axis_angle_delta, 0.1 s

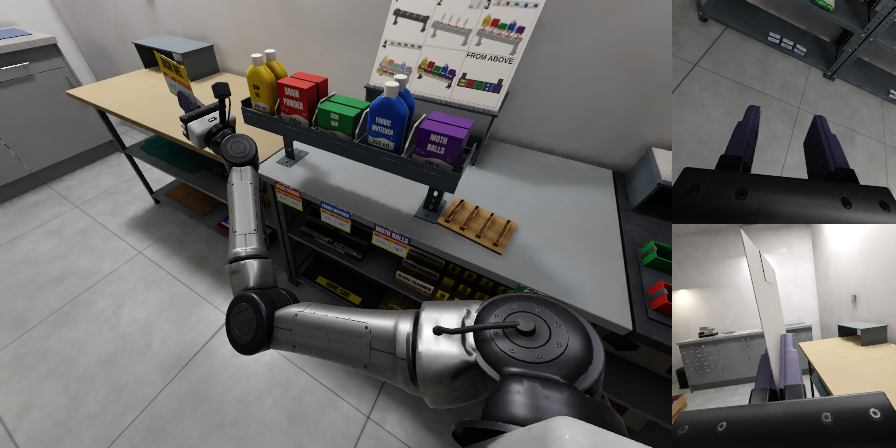R 701 -513 1114, 85 -26 45, -31 -95 3, 0. L 130 758 802, 6 88 -46, 99 1 13, 44. Base. Head -69 46. Camera 189 -75 1349, 25 -65 -72, -93 -36 0

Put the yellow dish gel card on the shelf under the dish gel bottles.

right position: -1.0 -2.3 -3.3; rotation: 0.58 0.82 0.00 1.8; gripper: 0.0
left position: 0.0 0.0 0.0
base: 0.0 0.0 0.0
head: 0.1 0.0
